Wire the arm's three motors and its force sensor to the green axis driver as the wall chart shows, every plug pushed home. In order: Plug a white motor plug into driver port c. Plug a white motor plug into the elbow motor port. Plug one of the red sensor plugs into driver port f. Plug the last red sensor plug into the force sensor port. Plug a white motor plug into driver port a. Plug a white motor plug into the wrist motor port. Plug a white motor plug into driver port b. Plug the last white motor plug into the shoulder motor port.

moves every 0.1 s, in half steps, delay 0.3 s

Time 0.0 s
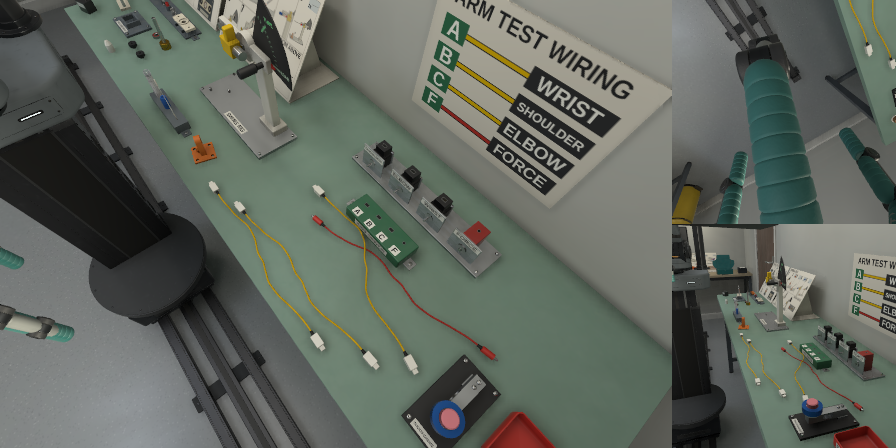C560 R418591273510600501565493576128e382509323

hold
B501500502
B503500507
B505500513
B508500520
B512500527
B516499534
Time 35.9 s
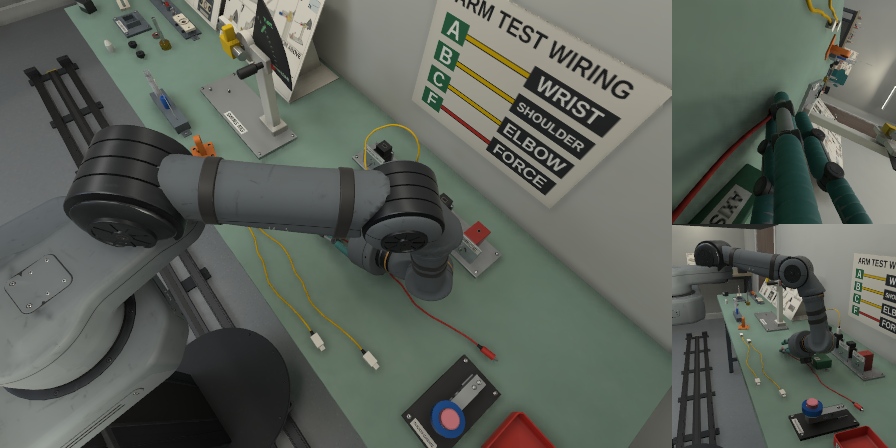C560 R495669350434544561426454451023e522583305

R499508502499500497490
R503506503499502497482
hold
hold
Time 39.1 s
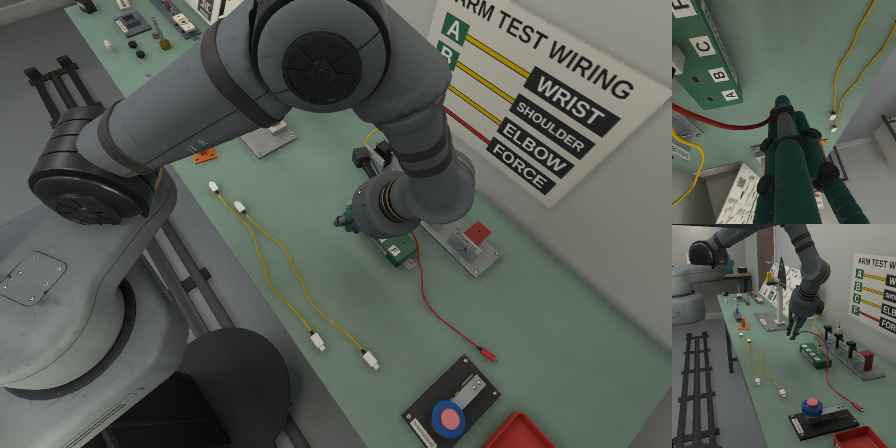C560 R509647336467589532471523407015e499533311

R536486466507464453500
R536488466507464453500
R537490469506464455500e457502471
R542494477504468459500e464516476
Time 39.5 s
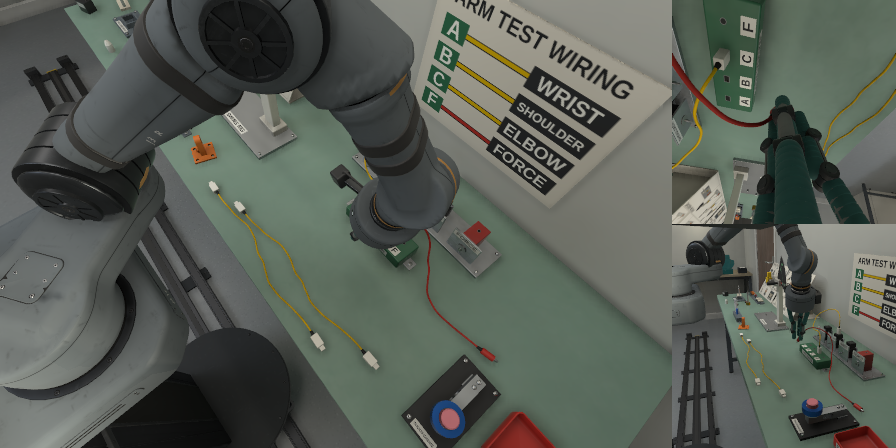C560 R517644329490594531506532406015e490527308

R547500494504474465500
R557516523504484478500
R566532546502492490500
R553542547
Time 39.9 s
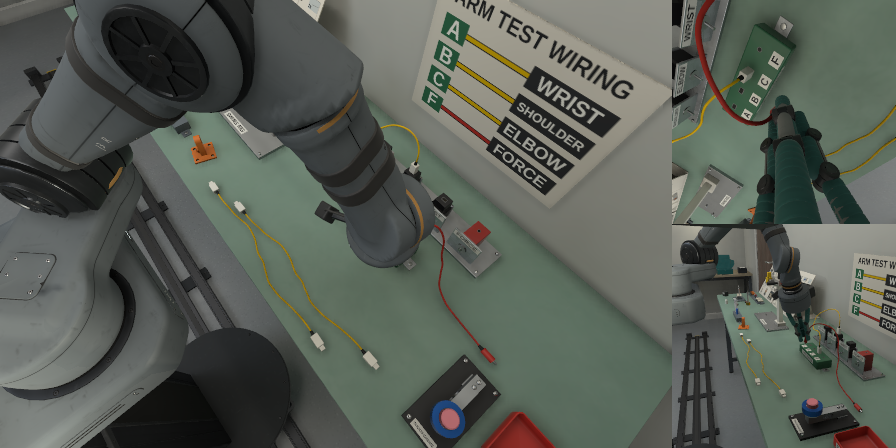C560 R525642323512592537540529413015e481527302

R532544535
R514530520
R505514508
R501506503
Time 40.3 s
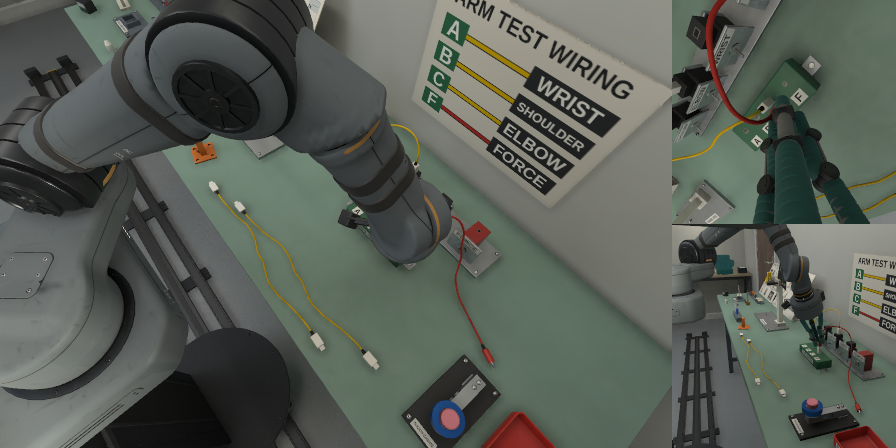C560 R537648329518590539550526417015e487535305

hold
hold
hold
R500504500
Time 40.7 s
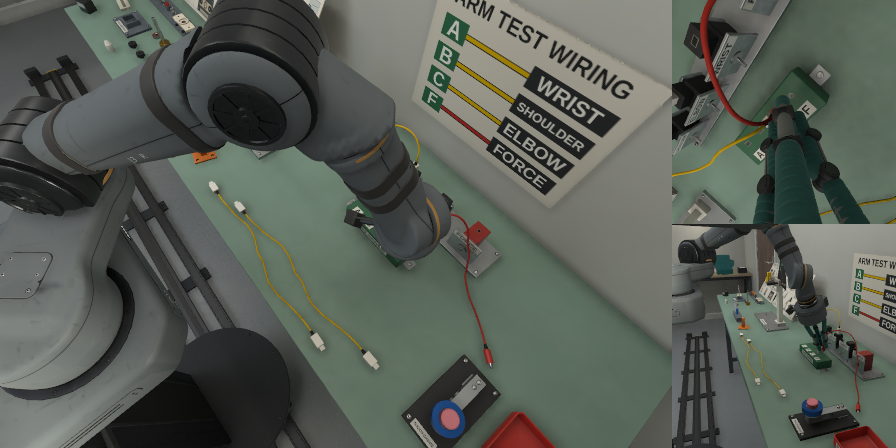C560 R539652332519590539550526417015e489539306

R502508501499502502500
R502510501
R502512501
R501512498
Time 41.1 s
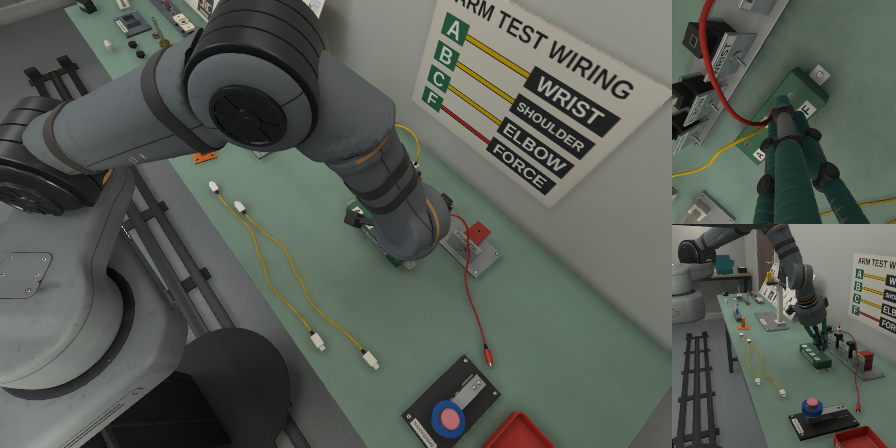C560 R539653332519590539549526417015e489539306

R500512500
R500512500
R500512500
R500510500
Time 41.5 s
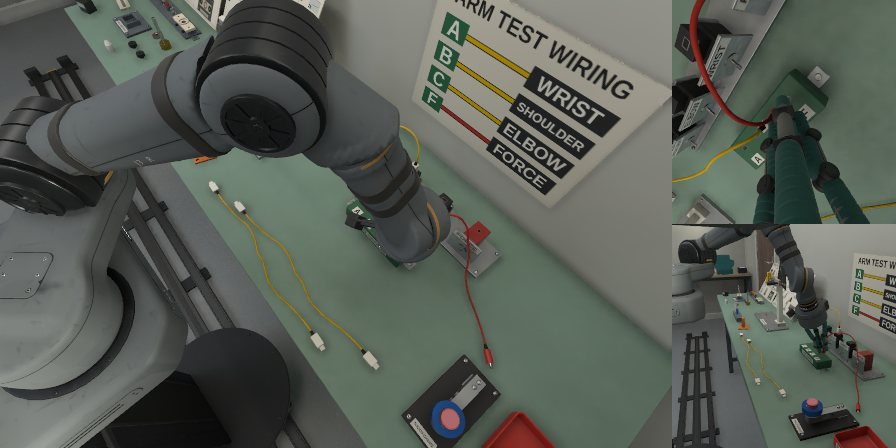C560 R540656332518590539549526417015e491541306

R500510500
R500510500
R500512500
R500514500
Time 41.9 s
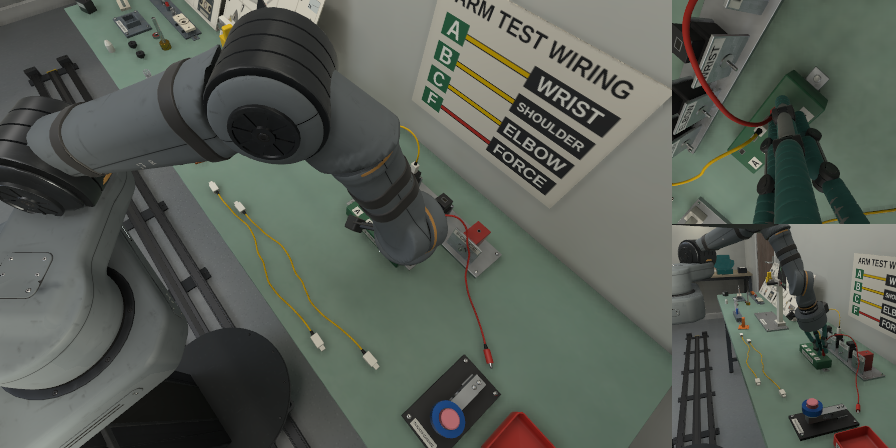C560 R540658332518590539549526417015e491543306

R500518500
R500518500
R500520500499500502500
R500522500
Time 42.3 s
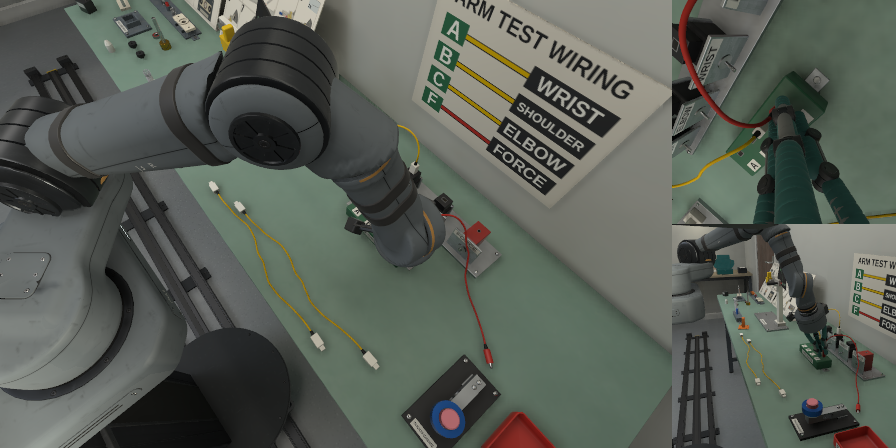C560 R540659332519590539549526417014e492545306

R500518500
hold
hold
R499512502
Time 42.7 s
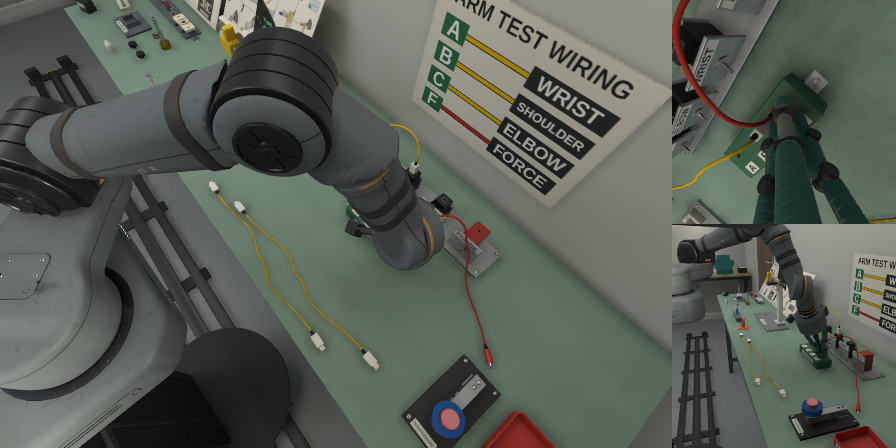C560 R540660332519590540549527417014e492546306

R499506502
R499502502
R499500502
R499496502
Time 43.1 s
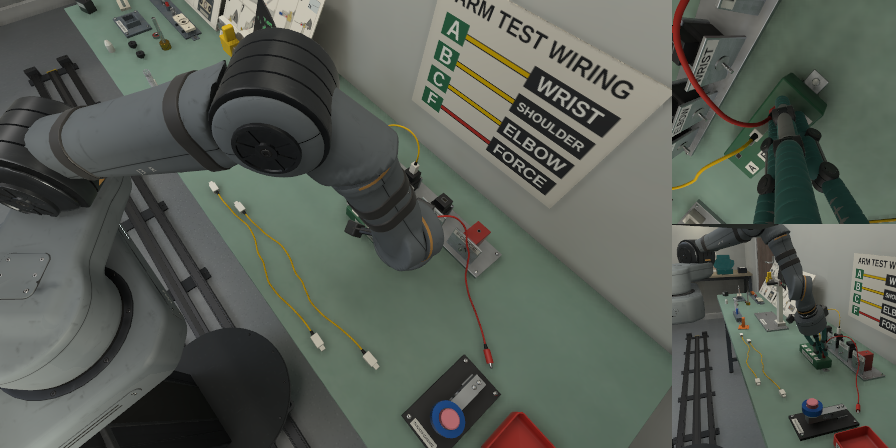C560 R540660332519590540549527417014e492546305

hold
hold
hold
hold
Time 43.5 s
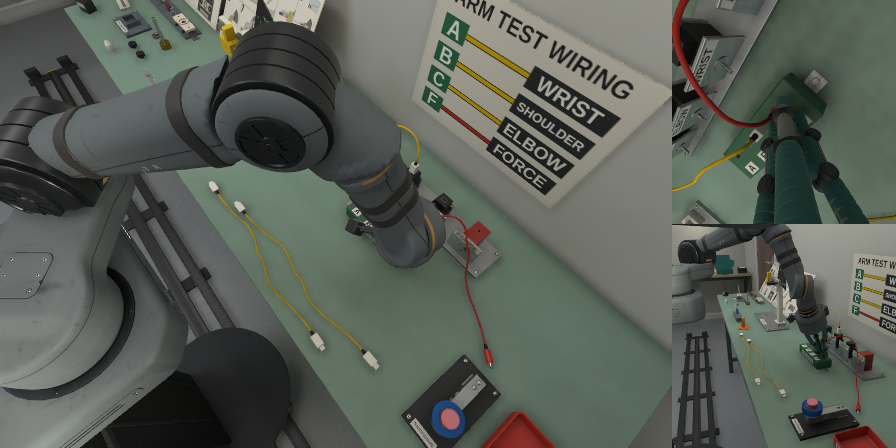C560 R540660332518590539548526416014e492546306

R500500500500500500500
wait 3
R500500500500500500510
hold
hold
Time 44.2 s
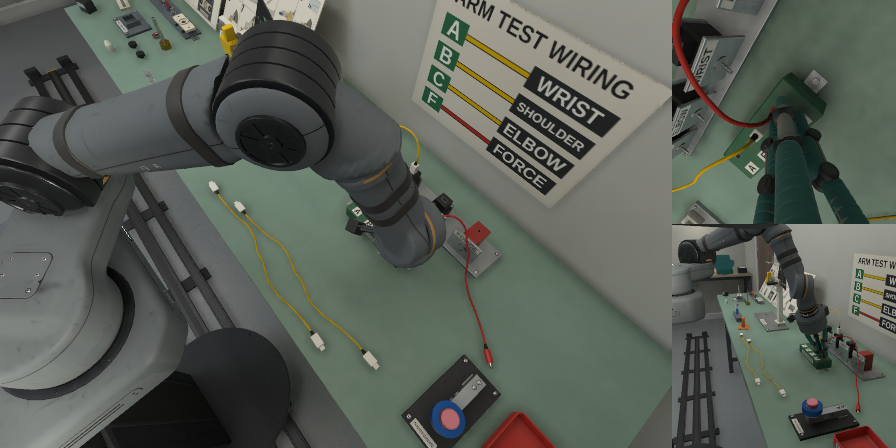C560 R540660332518590539548526416014e492545306

hold
hold
R498494499
R496484499
